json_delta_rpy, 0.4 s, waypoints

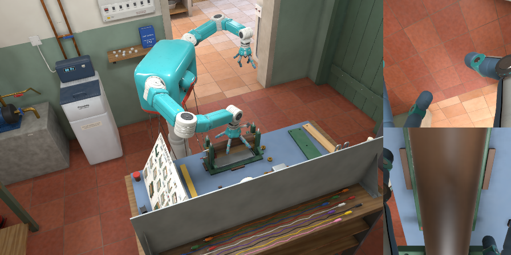R 453 -265 140, -1 -1 -100, -16 -99 1, 126, tips 0 -73 123, 96 0 109, 0 73 123, -96 0 108. L 399 373 262, 0 0 -100, -55 -83 0, 52, tips 0 33 123, 92 0 112, 0 -33 123, -95 0 110. Base. Camera 667 -1362 1292, -28 68 -67, 95 30 -8

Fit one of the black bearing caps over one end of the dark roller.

{"right": {"position": {"x": 0.2, "y": -0.2, "z": 67.2}, "rotation": {"roll": 0.0, "pitch": 0.0, "yaw": -4.5}, "grip": 0.89, "thumb": {"thumb_x": 0.0, "thumb_y": 12.0, "thumb_z": 0.1}, "index": {"index_x": 0.2, "index_y": 0.0, "index_z": -0.2}, "middle": {"middle_x": 0.0, "middle_y": -12.0, "middle_z": 0.0}, "ring": {"ring_x": 0.1, "ring_y": 0.0, "ring_z": 0.2}}, "left": {"position": {"x": -0.4, "y": -0.1, "z": -0.4}, "index": {"index_x": 3.1, "index_y": 0.0, "index_z": -2.9}, "middle": {"middle_x": 0.0, "middle_y": -0.5, "middle_z": -0.3}, "ring": {"ring_x": -1.4, "ring_y": 0.0, "ring_z": -1.4}}}
